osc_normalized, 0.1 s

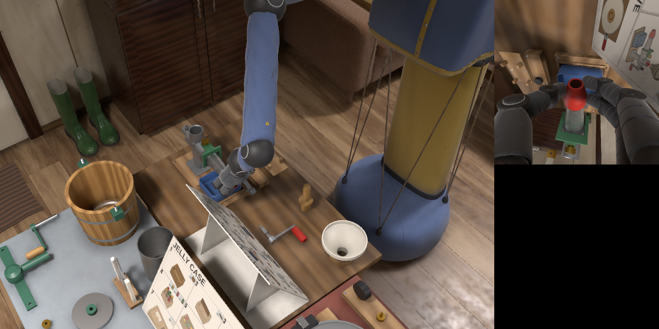R 871 -98 145, -17 -42 -89, 98 -13 -13, 25, tips 0 -27 176, 15 17 178, -15 25 177. Base. Camera 1585 860 1621, -41 -51 -76, -75 66 -3

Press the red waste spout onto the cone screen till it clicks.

[-0.006, -0.004, 0.001, 0.000, 0.000, 0.000, 0.86, 0.000, 0.000, 0.000, 0.000, 0.000, 0.000, 0.000, 0.000, 0.000, 0.000, 0.000, 0.000]
